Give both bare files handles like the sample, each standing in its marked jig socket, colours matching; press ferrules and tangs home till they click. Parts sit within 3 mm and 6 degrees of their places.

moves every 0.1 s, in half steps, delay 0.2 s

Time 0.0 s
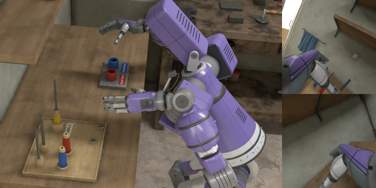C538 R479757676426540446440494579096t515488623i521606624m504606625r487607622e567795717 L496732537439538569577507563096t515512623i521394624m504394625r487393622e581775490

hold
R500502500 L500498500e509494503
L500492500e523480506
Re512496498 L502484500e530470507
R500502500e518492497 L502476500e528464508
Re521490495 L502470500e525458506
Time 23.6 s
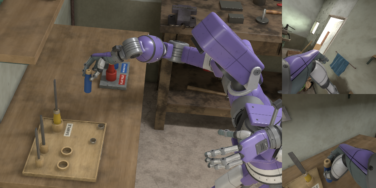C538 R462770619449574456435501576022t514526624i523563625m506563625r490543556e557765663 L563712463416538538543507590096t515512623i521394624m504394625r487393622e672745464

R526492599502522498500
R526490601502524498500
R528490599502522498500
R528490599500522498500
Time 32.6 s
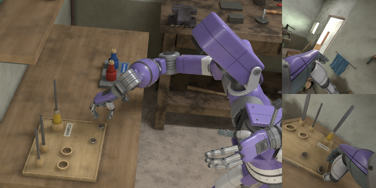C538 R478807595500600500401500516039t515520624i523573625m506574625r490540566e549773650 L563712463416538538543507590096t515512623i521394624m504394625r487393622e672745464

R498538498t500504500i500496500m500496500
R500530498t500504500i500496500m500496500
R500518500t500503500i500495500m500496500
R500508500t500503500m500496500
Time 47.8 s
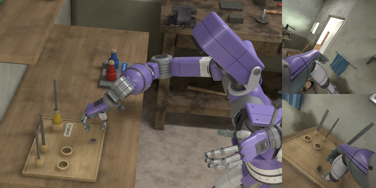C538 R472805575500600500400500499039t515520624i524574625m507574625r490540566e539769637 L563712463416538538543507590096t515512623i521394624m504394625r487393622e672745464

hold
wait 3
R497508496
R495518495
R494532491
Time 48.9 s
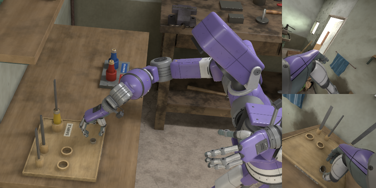C538 R470812573500600500400500498038t515521624i524573625m507573625r490540566e539771634 L563712463416538538543507590096t515512623i521394624m504394625r487393622e672745464

R500518500t500504500i500495500r500500501
Rt500502500i501495500m500496500r500500501
R500502500t500503500i500495500m500495500
R500500500t500503500i500495500m500495500
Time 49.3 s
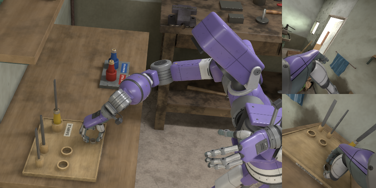C538 R470818572500600500400500498027t515527624i523569625m507568625r490541566e540774633 L563712463416538538543507590096t515512623i521394624m504394625r487393622e672745464

Rt500503500i500495500m500495500
Rt500501500i500499500m500499500
Rt500507498i499498499m499498499r500500499
Rt501514496i499495498m499495498r500500497
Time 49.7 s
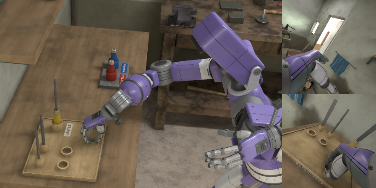C538 R470818572500600500400500498021t515528625i524564626m507564626r490540566e540774633 L563712463416538538543507590096t515512623i521394624m504394625r487393622e672745464

Rt502517495i499492498m499493497
Rr500500497
Rt501516495i499491497m500491496r500500497
R500498500m500492497
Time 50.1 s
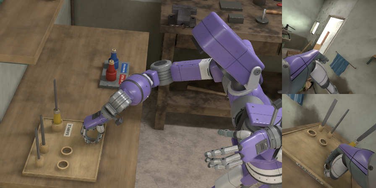C538 R470819572500600500400500498018t515530624i524564625m506563625r490540564e540774633 L563712463416538538543507590096t515512623i521394624m504394625r487393622e672745464

R500490500r500500497
R500476502
R502454510r500501497
R503438520
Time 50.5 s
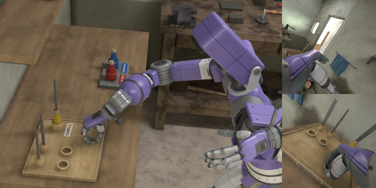C538 R470818572500600500400500498018t515530624i524563625m506563625r490540560e540774633 L563712463416538538543507590096t515512623i521394624m504394625r487393622e672745464

R505428544500504500500
R507430568500510500500t502516495r500501498
R510436586500512500500
R511448593500512500500
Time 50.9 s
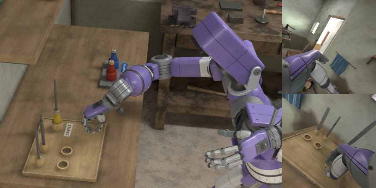C538 R471806577500600500400500499018t515530624i524563625m506563625r490541558e540768638 L563712462416538538543507590096t515512623i521394624m504394625r487393622e672745464

R511458595500512500500
R510462598502514498500
R510464602502514498500
R512470599500512500500
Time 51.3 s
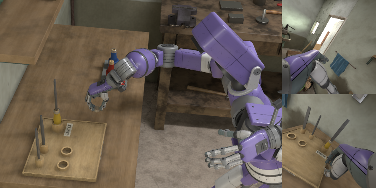C538 R473793597499600500400499509018t515530624i524563625m506563625r490542556e546762651 L563712463416538538543507590096t515512623i521394624m504394625r487393622e672745464

R513472603500512500500
R512476601500514500500
R511476604500514500500
R513478603500514498500
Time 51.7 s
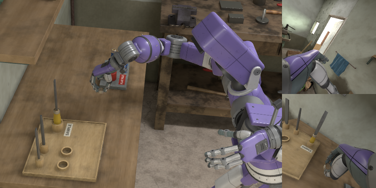C538 R475786619500600500402500518017t515531624i524563625m506563625r490542556e555758663 L563712463416538538543507590096t515512623i521394624m504394625r487393622e672745464

R513478605502514500500
R515480605502512500500
R515480607500512500500
R515482605500514500500
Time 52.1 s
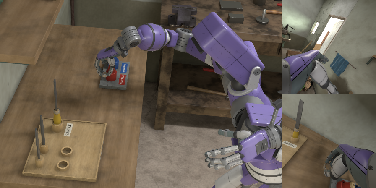C538 R478781642500600500404500529017t515531624i524563625m506563625r490542556e565754671 L563712463416538538543507590096t515512623i521394624m504394625r487393622e672745464

R514490603500514500500
R514498601500512500500
R513508591502512500500
R510514573502510500500
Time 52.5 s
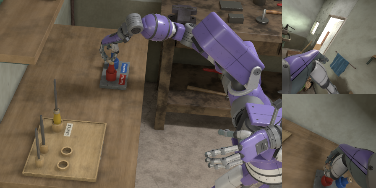C538 R482778665500600500408500538017t515531624i524563625m506563625r490542556e574751677 L563712463416538538543507590096t515512623i521394624m504394625r487393622e672745464

R506516552500508500500
R504512528
R502506514t503516495i498491497r500501500
R501502504
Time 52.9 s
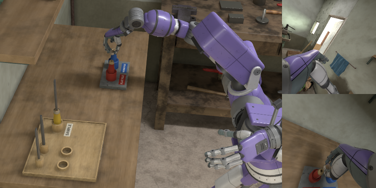C538 R484780682500600500411500545017t515531624i524563625m506563625r490542556e578750679 L563712463416538538543507590096t515512623i521394624m504394625r487393622e672745464

hold
hold
hold
hold
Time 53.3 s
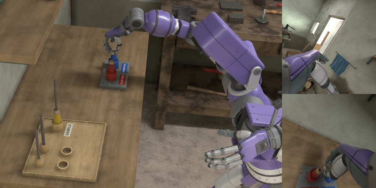C538 R484781683500600500411500545018t516530624i524563625m506562625r490543556e579751679 L563712463416538538543507590096t515512623i521394624m504394625r487393622e672745464

hold
R499508496
R499518494
R497530492502500502500t501516495
R497536492
R499534494
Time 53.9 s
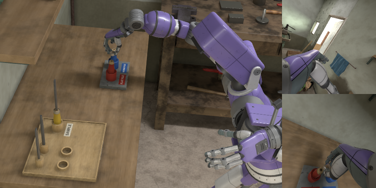C538 R484783682500600500411500545018t516530624i524563625m506562625r490543556e579751679 L563712463416538538543507590096t515512623i521394624m504394625r487393622e672745464

R500526498
R500520500
R500516500
R500514500
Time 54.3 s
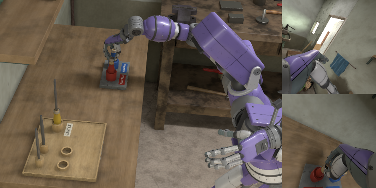C538 R483790681499600501411499545018t515530624i524563625m506562625r490543556e580753679 L563712463416538538543507590096t515512623i521394624m504394625r487393622e672745464

R500512500
R500508500
hold
hold
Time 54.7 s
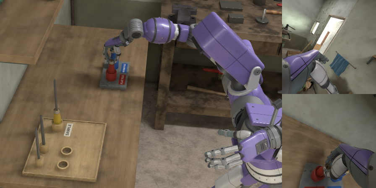C538 R483793681499600501411499545018t515530624i524563625m506562625r490543556e580753679 L563712463416538538543507590096t515512623i521394624m504394625r487393622e672745464

Rt500512497i498493498m501495498
Rt500504499i499498499m500498499
Rt500499500i500501500m500501500
Ri501501500m499501500
Rt500499500i500502500m500502500
Rt500498500i500502500m500502500
Rt500497500i500503500m500503500
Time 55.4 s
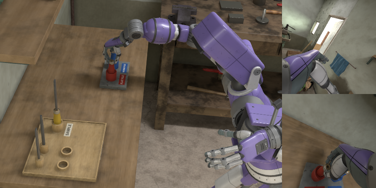C538 R484793681499600501411499545021t515528624i524565625m506564625r490543556e580753679 L563712463416538538543507590096t515512623i521394624m504394625r487393622e672745464

Ri500502500
Rm500502500r500498504
Ri500501500r500497506
R500498500m501501500r500497507
R498494500r500499506
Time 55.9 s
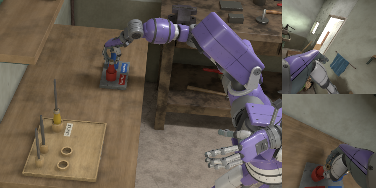C538 R484793681499600501411499545027t515526624i524568625m506567625r490543557e580753679 L563712463416538538543507590096t515512623i521394624m504394625r487393622e672745464

R496490501498500498500t500499500
R498492500
Rr500500501
hold
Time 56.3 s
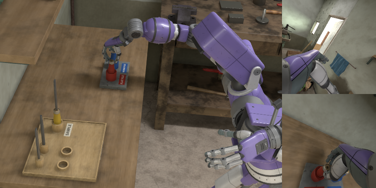C538 R483792681500600500411500545028t515525624i524568625m507568625r490540565e580753679 L563712463416538538543507590096t515512623i521394624m504394625r487393622e672745464

Rt500502500i500498500m500497500
Rt500504500i500496500m500495500
Rt500504500i500496500m500495500
Rt500504500i500496500m500495500
Rt500504500i500496500m500495500
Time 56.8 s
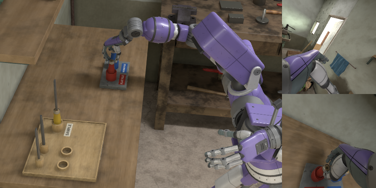C538 R483792681500600500411500545025t515527624i524567625m507566625r490540566e580753679 L563712463416538538543507590096t515512623i521394624m504394625r487393622e672745464

Rt500499500i500496500m499500500
Ri500495500m500501500
Rt500505499i500499500m500497499
Rt501510498i499498499m500494498r500500499
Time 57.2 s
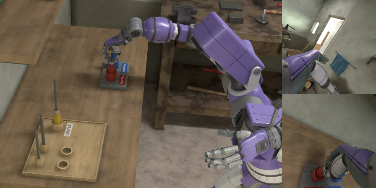C538 R483792681500600500411500545019t515528625i524562625m506562626r490540566e580753679 L563712463416538538543507590096t515512623i521394624m504394625r487393622e672745464

R500506500r500500497
R500512500i499497499
R500518500t501506499r500500497
R500524500r500501498
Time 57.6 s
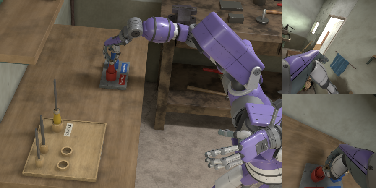C538 R483792681500600500411500545015t515531624i524561625m506561625r490540565e580753679 L563712462416538538543507590096t515512623i521394624m504394625r487393622e672745464

R500530502m500496499
R500530502t501509498
R500516500t500511497
Rt500512497i499496499m500495499
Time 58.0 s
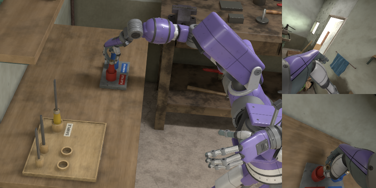C538 R483794681500600500411500545019t515528625i524562625m506562625r490541561e580754679 L563712462416538538543507590096t515512623i521394624m504394625r487393622e672745464

R500502500t501513496i499495498m500494498r500500499
R500492500
R500480500t501515496i499493498m499492497
R500470500
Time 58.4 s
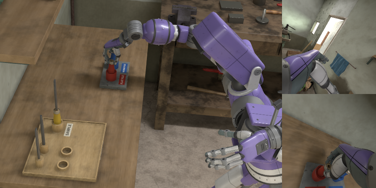C538 R483795681500600500411500545018t515529624i523562625m507562626r490541561e580754679 L563712462416538538543507590096t515512623i521394624m504394625r487393622e672745464

R500472500t501517496i499492498m499491497r500501499
R500482500t501518495m500491496r500501498
R500490500t501519494i499491497m500490496
hold
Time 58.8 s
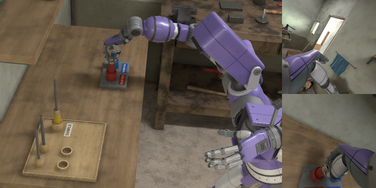C538 R483790681500600500411500545018t515529624i524562625m506562626r490541560e579753679 L563712462416538538543507590096t515512623i521394624m504394625r487393622e672745464

Rt501521493i498490496m500489495r500500499
hold
Rt502523492i498489497m499488495r500501498
hold
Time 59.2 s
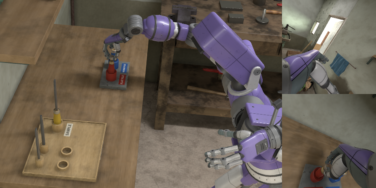C538 R483789681500600500411500545017t515530625i524562625m506562626r490542558e579753679 L563712463416538538543507590096t515512623i521394624m504394625r487393622e672745464

Rt502525491i498488496m499487494
hold
R500502500t501521493i498490496m500489495r500500499
R500508500t501517494i499492497m500491496
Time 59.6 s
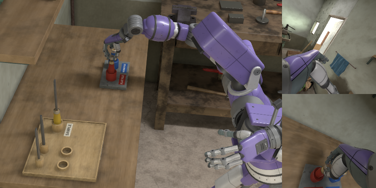C538 R483789681500600500411500545017t515530624i524562626m505562626r490543557e579753679 L563712463416538538543507590096t515512623i521394624m504394625r487393622e672745464

R500514500
R500518500
R500520500t501518495
R500522500
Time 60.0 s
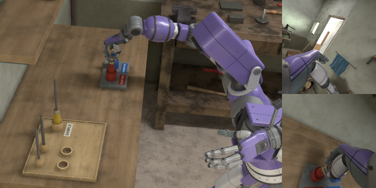C538 R483790681500600500411500545017t515529624i524562625m506562626r490543556e579753679 L563712463416538538543507590096t515512623i521394624m504394625r487393622e672745464

R500524500
R500522500
R500518500
Rt501521493i498491497m500490496
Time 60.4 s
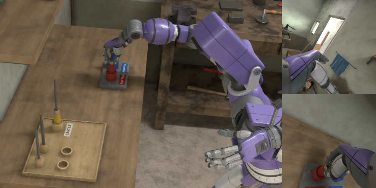C538 R483795681500600500411500545017t515529624i524561625m506561625r490543556e580754679 L563712463416538538543507590096t515512623i521394624m504394625r487393622e672745464

Rt502523492i498490497m500489496
R500506500t502525491i498489496m500488495
R500496500
R500482500
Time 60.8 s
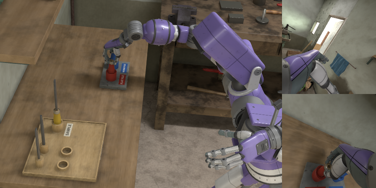C538 R483795681499600500411499545017t515529624i524561625m506561625r490543556e580754679 L564712462416538538543507590096t515512623i521394624m504394625r487393622e672745464

R500468500t502521493i498491497m499489496
R500468500t501518495i498492498m499491497
R500478500
hold
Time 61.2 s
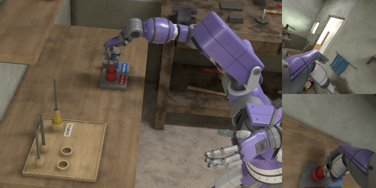C538 R483792682500600500411500545017t515530624i524561625m506562625r490543556e580753679 L563712463416538538543507590096t515512623i521394624m504394625r487393622e672745464

Rm500490496
hold
hold
R500500500
hold
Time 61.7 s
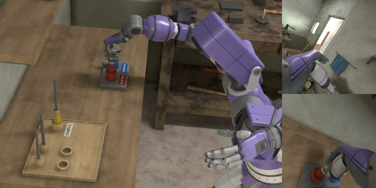C538 R483789682500600500411500545017t515529625i524562625m506562626r490543556e579753679 L563712463416538538543507590096t515512623i521394624m504394625r487393622e672745464

hold
R500506500
R500514500
R500518500
R500516500
R500514500
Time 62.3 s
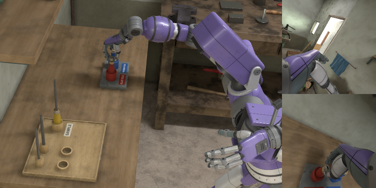C538 R483791682500600500411500545017t515529625i524562625m506562626r490543556e579753679 L563712463416538538543507590096t515512623i521394624m504394625r487393622e672745464

R500514500
R500514500
R500512500t501514496i499494498m500493497
Rt500505499i500498499m500497499
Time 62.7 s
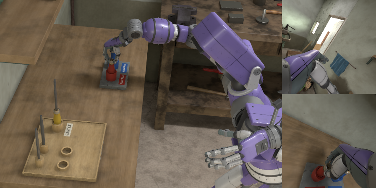C538 R483794681500600500411500545017t515529625i524562625m506562626r490543556e580754679 L563712463416538538543507590096t515512623i521394624m504394625r487393622e672745464

Rt500499500i500501500m500501500
Rt500499500i500501500m500501500
R500502500t500499500i500502500m500502500
Rt500498500i500503500m500502500
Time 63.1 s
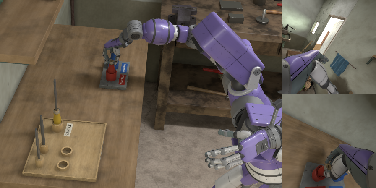C538 R483795681500600500411500545020t515528625i524563625m506563626r490543556e580754679 L563712463416538538543507590096t515512623i521394624m504394625r487393622e672745464

Rt500495500i500506500m500507500r500499502
Rt500496500m500505500r500499505
Rt500499500i499503500r500499505
Rm500500499r500499506
Rr500499505
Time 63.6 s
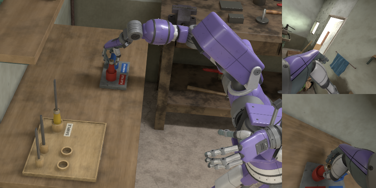C538 R483795681500600500411500545030t514523625i524568625m506569626r490542558e580754679 L563712463416538538543507590096t515512623i521394624m504394625r487393622e672745464

R500494500r500499504
R500486500
R500482500r500500501
R500484500r500500501
